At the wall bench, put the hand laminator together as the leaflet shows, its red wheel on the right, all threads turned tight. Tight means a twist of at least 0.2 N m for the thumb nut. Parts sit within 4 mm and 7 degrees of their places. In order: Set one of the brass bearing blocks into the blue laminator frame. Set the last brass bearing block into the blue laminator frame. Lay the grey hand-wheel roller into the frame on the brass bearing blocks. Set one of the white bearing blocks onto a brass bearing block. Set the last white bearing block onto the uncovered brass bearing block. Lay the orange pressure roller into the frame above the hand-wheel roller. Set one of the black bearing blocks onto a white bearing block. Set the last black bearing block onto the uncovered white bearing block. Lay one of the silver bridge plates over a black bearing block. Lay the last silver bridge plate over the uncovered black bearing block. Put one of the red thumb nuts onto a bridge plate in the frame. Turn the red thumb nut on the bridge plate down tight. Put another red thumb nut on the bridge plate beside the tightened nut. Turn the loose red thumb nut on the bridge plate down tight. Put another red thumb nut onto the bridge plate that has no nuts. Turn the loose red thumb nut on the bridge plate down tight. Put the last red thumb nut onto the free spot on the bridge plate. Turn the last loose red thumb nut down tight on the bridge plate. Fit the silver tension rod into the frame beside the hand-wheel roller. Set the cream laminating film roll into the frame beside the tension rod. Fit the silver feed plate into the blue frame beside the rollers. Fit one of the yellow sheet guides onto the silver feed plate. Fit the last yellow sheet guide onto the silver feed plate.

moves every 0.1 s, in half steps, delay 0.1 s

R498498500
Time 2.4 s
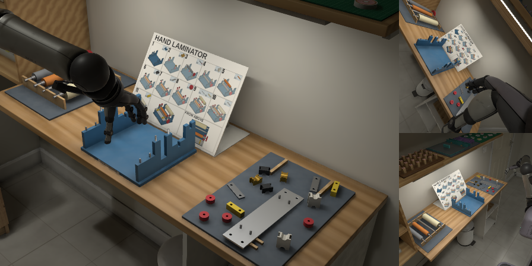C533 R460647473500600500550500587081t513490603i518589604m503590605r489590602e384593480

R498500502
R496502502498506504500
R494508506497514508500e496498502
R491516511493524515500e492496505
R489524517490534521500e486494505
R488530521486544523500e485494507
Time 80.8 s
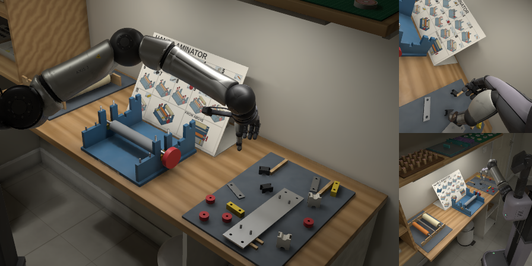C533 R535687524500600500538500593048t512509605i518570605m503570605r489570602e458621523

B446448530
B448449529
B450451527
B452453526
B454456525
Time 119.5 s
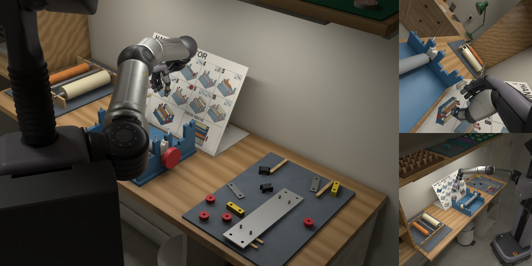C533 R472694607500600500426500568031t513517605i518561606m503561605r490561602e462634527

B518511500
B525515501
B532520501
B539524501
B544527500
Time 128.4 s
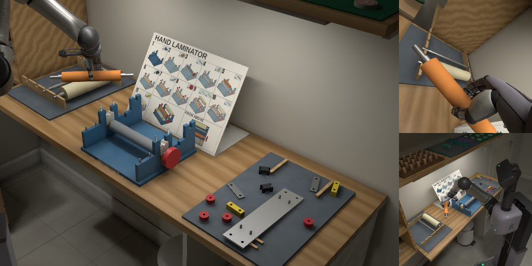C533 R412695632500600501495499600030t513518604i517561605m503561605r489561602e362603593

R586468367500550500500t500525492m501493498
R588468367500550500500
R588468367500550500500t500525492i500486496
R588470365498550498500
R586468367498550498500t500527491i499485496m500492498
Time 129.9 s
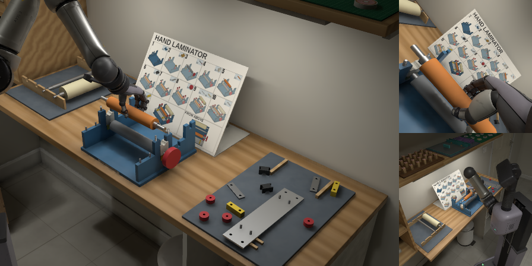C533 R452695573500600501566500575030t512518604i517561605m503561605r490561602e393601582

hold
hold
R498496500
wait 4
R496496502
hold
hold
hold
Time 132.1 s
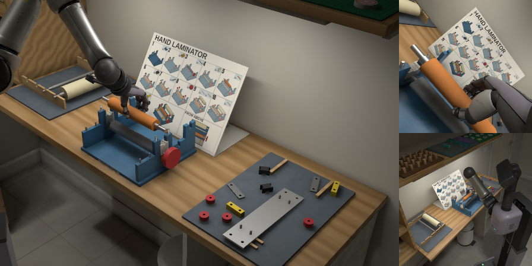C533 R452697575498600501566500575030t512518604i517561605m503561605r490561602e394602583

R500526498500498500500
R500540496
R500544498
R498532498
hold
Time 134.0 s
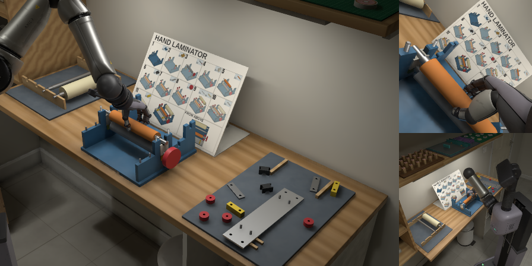C533 R453708574498600501566500575030t512518604i517561605m503561605r489561602e402607582

R496498500
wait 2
R498490500t501529490i500484496
R498484500
R498478500
R496474500
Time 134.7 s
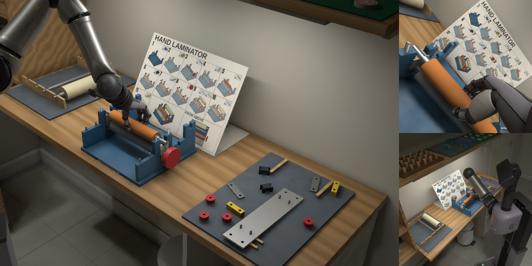C533 R453707575498600501566500575030t512518604i518561605m503561605r489561602e402607582

hold
hold
Rt500528491i500485496
hold
hold
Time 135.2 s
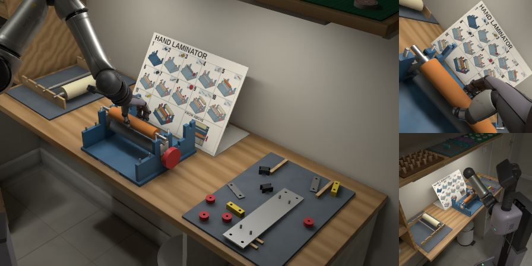C533 R453705575498600501566500575030t512518604i518561605m503561605r489561602e400606583

hold
hold
R498500498
R498506498502500500500
R498514498t501527491i499486496
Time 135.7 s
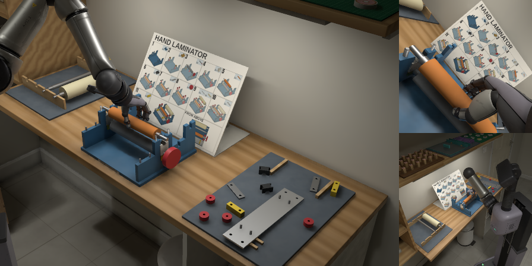C533 R453705574498600501566500575030t512518605i518560605m503561605r489561602e400606583

R498516498
R498512500
hold
Rt502528490i500485496r501496499
hold
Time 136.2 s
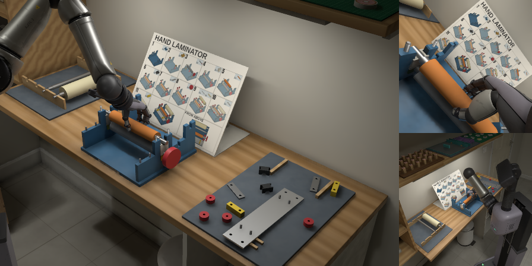C533 R453708574498600502566500575030t512518605i518561605m503561605r489561602e402607582

hold
hold
R498490500
R498484500
R498476498e489486493
R496474498
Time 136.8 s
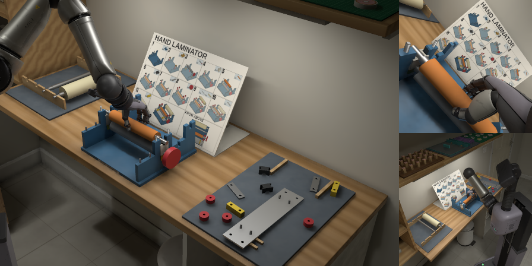C533 R453707575498600502566500575030t512518604i518560605m503561605r490561602e402607582

hold
R496486500
hold
hold
hold
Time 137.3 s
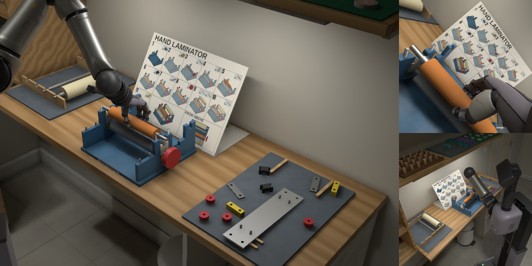C533 R453704574498600502566500575030t512518604i518560605m503561605r490561602e400605582

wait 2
R498500500498502500500
R498506500498502498500
R498510500
R498512500498502498500
R498508500
R498506500
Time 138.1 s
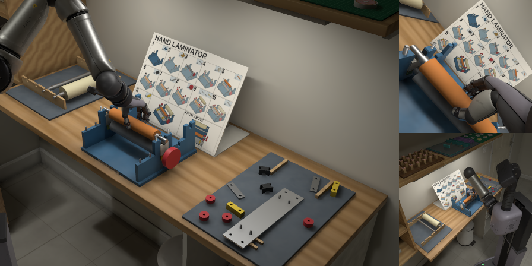C533 R453706574499600501566500575030t512518604i518560605m503561605r490561602e401606582

R496502500
R494500500
hold
R496498500502500502500
R498500500
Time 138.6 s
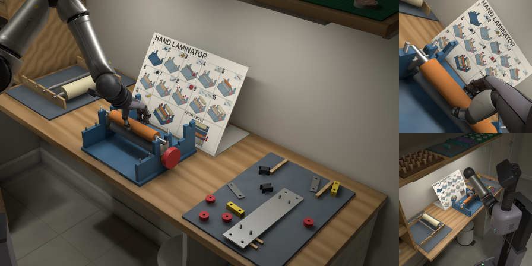C533 R453708575499600500567500574030t512518604i518560605m503561605r490561602e401606582

hold
R498498500502500502500
hold
hold
hold
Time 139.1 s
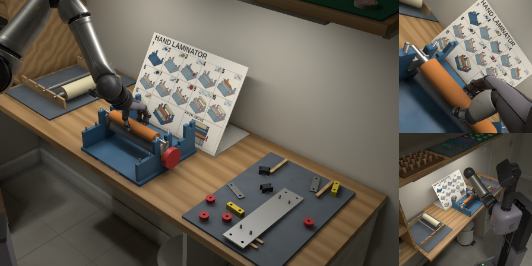C533 R453708575498600502567500574030t512518604i518560605m503561605r490561602e402607582

R498500498t501522493i499488497m501494498r500497500
Rt500508498i500496499m500498499r500499500
Rt500499500i500501500m500501500r500501500
Rt500498500i500502500m500502500r500502500
Rt500497500i500503500m500503500r500503500
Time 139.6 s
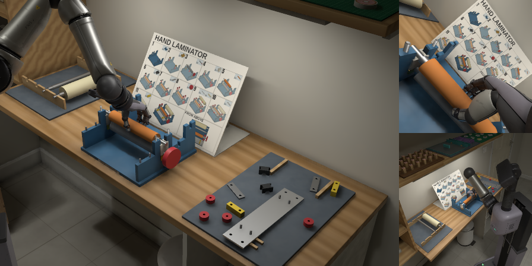C533 R453708575498600502567500574033t512516605i518562605m503562605r490562602e403607582

Rt500496500i500504500m500504500r500504500
R498498500t500492500i500508500m500508500r500508500
Rt500494500i500506500m500505500r500505500
hold
Rr500501500
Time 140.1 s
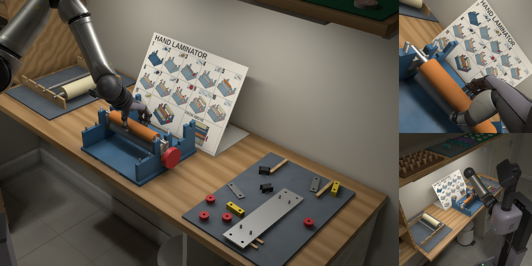C533 R453708575497600502567500574048t512509605i518570605m503569605r490569602e403607582

Ri499500500
hold
Rt500501500
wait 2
R498480500
R498458500
R498422502500498498500
R497398510500492498500
R499398536500474498500
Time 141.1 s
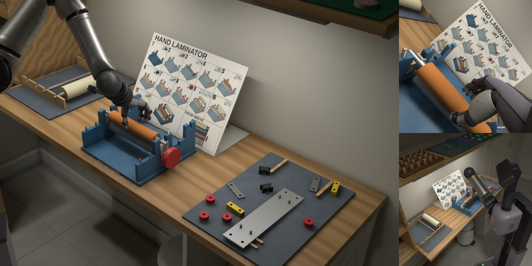C533 R453703575498600502567500575048t512509604i517570605m503569605r490570602e399604582

R501418566500454500500
R505454592498436500500
R508484606498426498500
R509506610498422498500
R507514612500420498500
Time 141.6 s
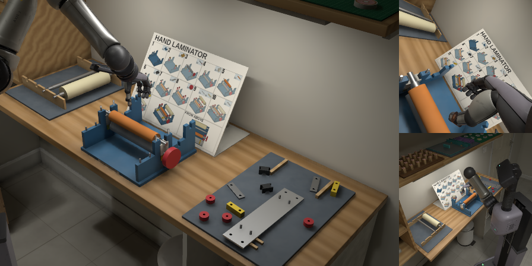C533 R454689587498600501542500591048t512509604i517570605m503569605r490570602e392601583

R505518612502420498500e547536506
R504518608502424498500e547540508
R505514594502434498500e543538507
R504510572502448498500
R502506546502468498500
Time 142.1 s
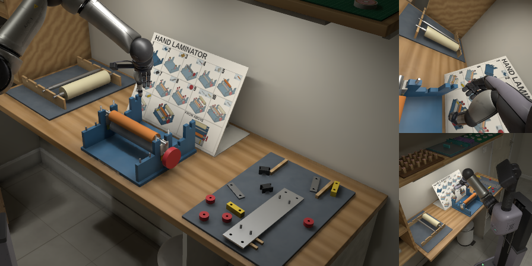C533 R456693608499600500491500600048t512509604i517570605m503569605r490570602e400607585

hold
hold
hold
hold
R498498500500500500500
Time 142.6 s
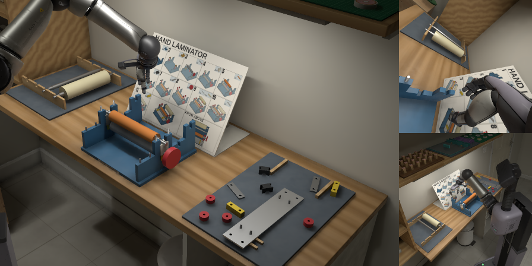C533 R456694614500600500477500597048t512509604i517570605m503569605r490570602e402610585

B496498500
R498498498 B490494500
B482489500
B474485500
B466481500
B460478501
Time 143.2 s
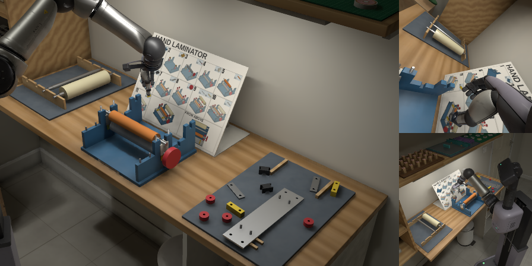C533 R461694609500600500477500597048t512509604i517570605m503569605r490570602e408610580

B455474501
B450471501
B445468500
B441467500
B438465500
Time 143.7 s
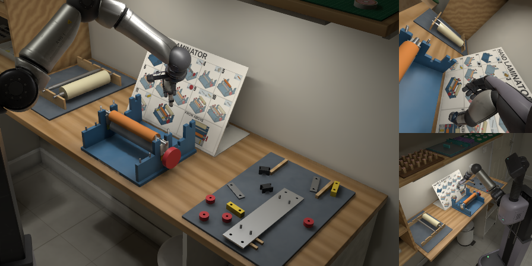C533 R482694591500600500477500597048t512509604i517570605m503569605r490570602e428610562

B436464501
B435463501
B435463501
B436464500
B438465500
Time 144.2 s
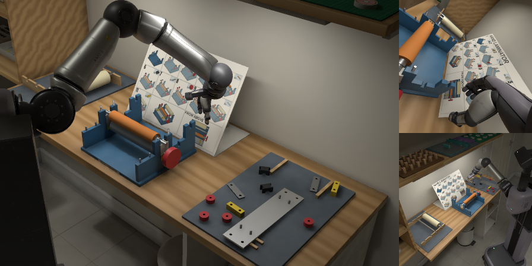C533 R510694565500600500477500597048t512509604i517570605m503569605r490570602e456610537

B441466500
B444468501
B448471501
B454474500
B460477500
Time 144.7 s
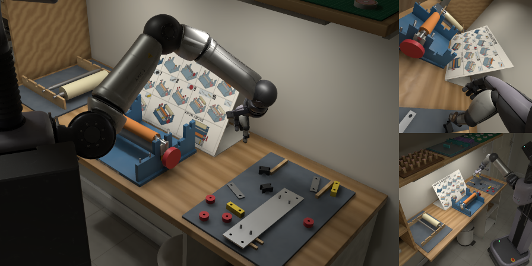C533 R535694542500600500477500597048t512509604i517570605m503569605r490570602e481610514

B467481500
B473485501
B481489500
B488493500
hold
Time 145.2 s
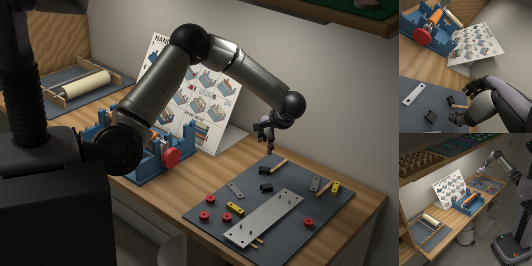C533 R549694530500600500477500597048t512509604i517570605m503569605r490570602e495610502

hold
hold
hold
hold
R504522496t500502500i500499500m500499500r500498500
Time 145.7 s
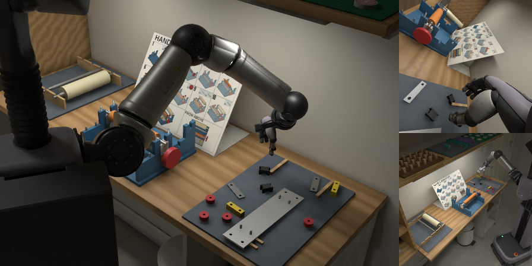C533 R549694529500600500477500597048t512509604i517570605m503569605r490570602e496610501

R504546496t500505500i500495500m500495500r500495500
R508578495500502500500
R512598495t500505500i500495500m500495500r500495500
R512600495t501500500i500499500m501500500r500496500
R510586495t501510498i500494499m500497499
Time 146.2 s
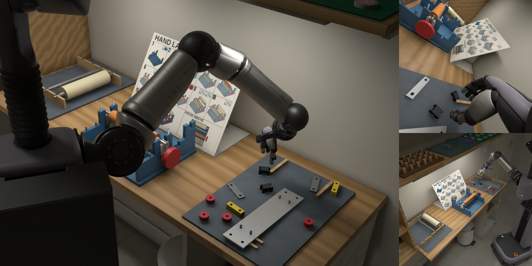C533 R551703529500600500477500597039t512514605i517565605m503565605r490565602e501615501

R506556496t500502500i500498500m500498500r500499500
Rt501511498i500493499m500496500
Rt500498501i500501501m500499501
Ri500501500
Rt499495501
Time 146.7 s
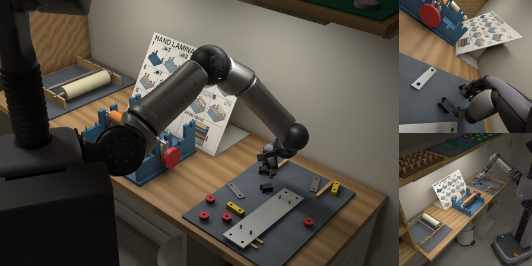C533 R553715528500600500477500597027t513522604i517559605m503561605r490563602e506622501

hold
hold
R498514500500498500500e511508493
R496532500500496500500
R498548500
R498554500500496498500
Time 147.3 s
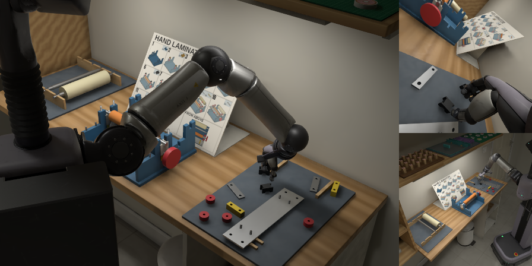C533 R553716528500600500477500597033t513517605i517562605m503562605r490563602e507622500

R498552500
R498546500
R498532498
R498516500500500500500
hold
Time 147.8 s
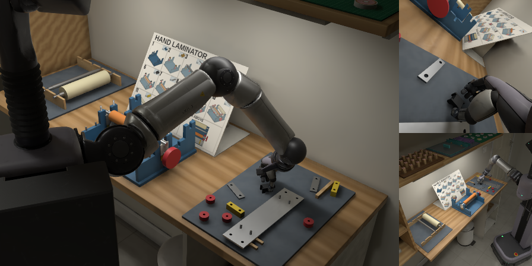C533 R553726528500600500475500597033t513517605i517562605m503562605r490563602e511628499

hold
hold
Rt500505500i500496500m500495500r500496500
Rt500506500i500491500r500495500
Ri500496500m500495500r500495500
Rt500505500i500495500m500495500r500495500
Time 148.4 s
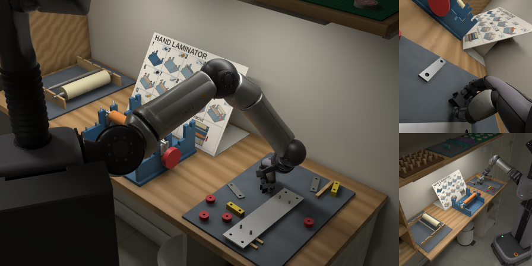C533 R553727528500600500475500597026t513520605i517559605m503559605r490560602e511629499

Rt500504500i500497500m500495500r500495500
Rt501509498i500495499m500497499
Rt502521492i500488496m500494497r500494500
Rt503529487i500484494m500492496
Rt502524490i499485495m500493497
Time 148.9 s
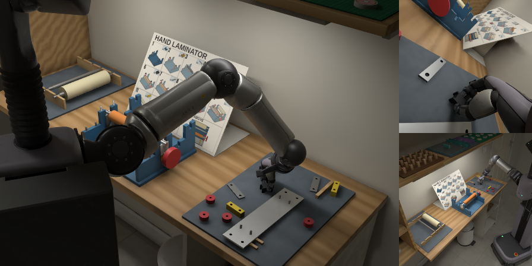C533 R553727528500600500475500597016t513526604i517554605m503554605r490553602e511629499

Rt502522491m501492497r500498500
Rt502520492i499485495
Rt502518493i500487495m501493497
Rt501515495i500489497m500494498
Rt501513496i500490497
